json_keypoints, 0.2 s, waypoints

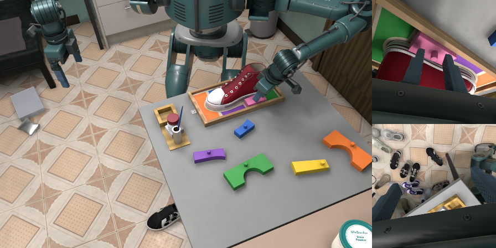R 449 -351 981, 0 0 -100, -100 -7 0, 110. L 284 248 787, -19 -28 -94, 83 -56 0, 30. Base. Camera 1136 192 1647, -61 -17 -77, -19 98 -6
{"right": {"points": [448.8, -351.4, 1101.3, 514.1, -346.1, 981.5, 384.4, -355.7, 981.1]}, "left": {"points": [306.5, 281.3, 900.0, 304.6, 233.6, 787.1, 263.4, 261.7, 787.0]}, "base": [0.0, 0.0, 0.000]}

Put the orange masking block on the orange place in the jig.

{"right": {"points": [448.8, -351.2, 1101.4, 514.0, -346.0, 981.6, 384.4, -355.6, 981.1]}, "left": {"points": [320.2, 310.0, 909.5, 322.9, 268.4, 794.3, 278.2, 290.5, 796.1]}, "base": [0.1, 0.0, 0.000]}
